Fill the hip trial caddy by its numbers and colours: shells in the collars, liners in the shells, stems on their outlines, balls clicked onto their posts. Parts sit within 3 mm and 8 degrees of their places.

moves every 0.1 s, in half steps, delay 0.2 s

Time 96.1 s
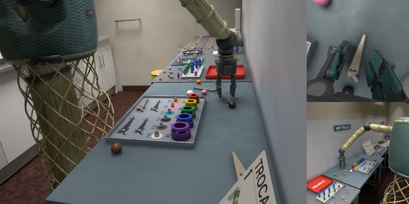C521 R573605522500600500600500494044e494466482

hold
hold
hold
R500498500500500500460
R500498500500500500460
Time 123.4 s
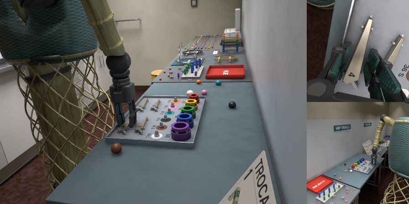C521 R464603469500600500597500474036e441434428

R493442442
R492458419
R492478405e513448539
R493492399e483476503
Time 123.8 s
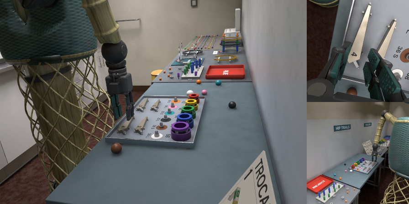C521 R463592460500600500597500474036e439422431

R492498398e441502460
R489502402e423516444
R489506410500500500500e425524446
R495510434
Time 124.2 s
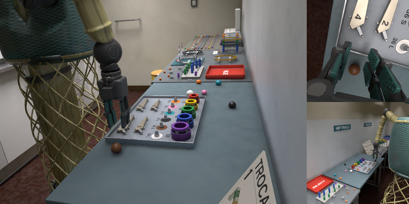C521 R461591436500600500596500474036e428417428

R498510459
R500506482
hold
hold
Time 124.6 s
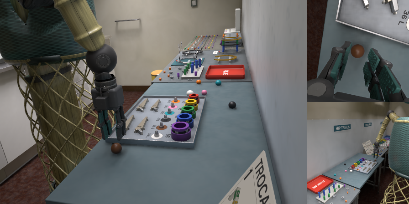C521 R460593425500600501596500474036e419422421

hold
hold
R500514500500500500520
R500530500
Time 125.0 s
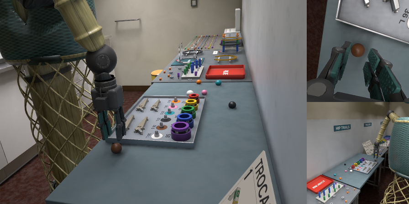C521 R460593425500600500596500474036e419422421

R500544500
R500548500e536536501
R500538502
R500524502
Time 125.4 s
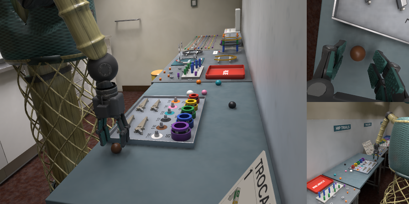C521 R460600425500600500596500474056e424426421

R500510502
hold
R500498500
hold
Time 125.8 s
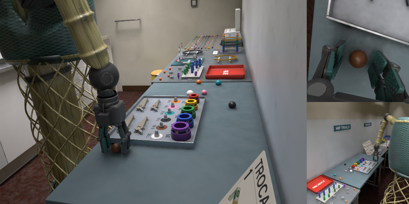C521 R460605425500600500596500474056e429431422

R500498500500500500460
R500498502500500500460
R500500502500500500460
R500500502500500500460
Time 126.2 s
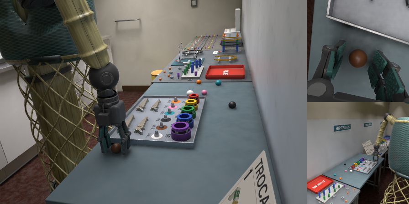C521 R460605425500600500596500474044e429431422

R500500502500500500490
R500500500500500500490
R500496500500500500490
R504476503
R508452510
